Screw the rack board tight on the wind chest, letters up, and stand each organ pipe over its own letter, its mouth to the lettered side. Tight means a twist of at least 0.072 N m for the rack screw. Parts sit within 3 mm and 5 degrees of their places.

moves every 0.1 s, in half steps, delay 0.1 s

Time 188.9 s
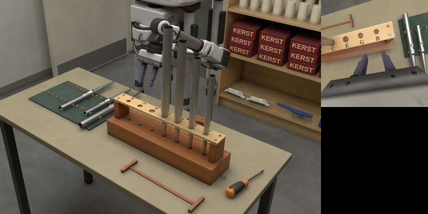C531 R485688602483596478421501561040e566673650

R416556582557500456500e422354422
R413556579556500458500e394374411
R410556567555500460500
R405558552553500461500
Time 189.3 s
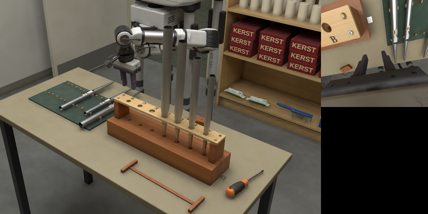C531 R467700618515597518421501561040e545648631

R401560524544500466500
R402560501534500475500
R424564495521500487500
R452568500509500495500
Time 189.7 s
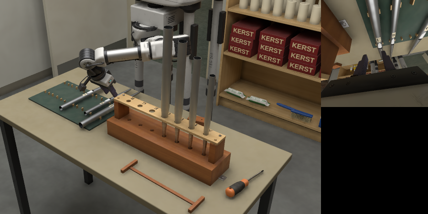C531 R448713620533584542421501561040e516652612

R481556505
R497538507
R504520506
hold
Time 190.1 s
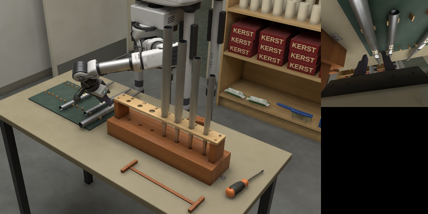C531 R446722622534584542421501562040e514657609

hold
hold
R503512503
R505526509
R506538511
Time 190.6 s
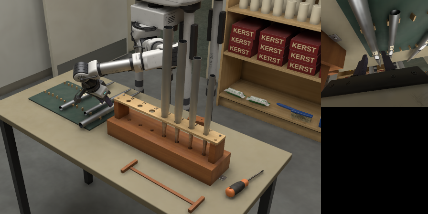C531 R447724622533584542421500562040e515658609

R507540509499498502500
R504534506
R502524501
R500512500
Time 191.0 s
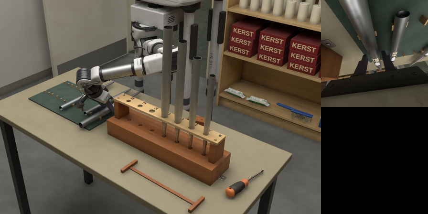C531 R448731624532585542421500561040e516662609

hold
hold
R500500500500500500481
hold
hold
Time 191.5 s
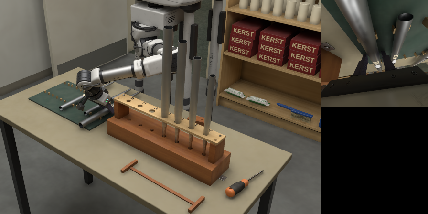C531 R448732624533585542421500561039e516662609

hold
hold
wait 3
R500478500
R503452499
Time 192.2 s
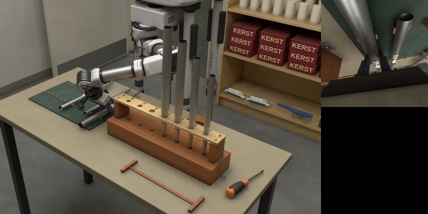C531 R448732624533585542421500561026e516661609

R510418496497500501500
R519396491494502504500e532448528
R537384478481502514500e564442550
R554384468469500524500
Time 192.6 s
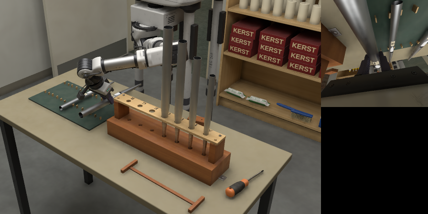C531 R450714622530587539421500562026e523651615

R562388459455500536500
R564390455445500544500
R563390452436500549500
R564386451436500551500
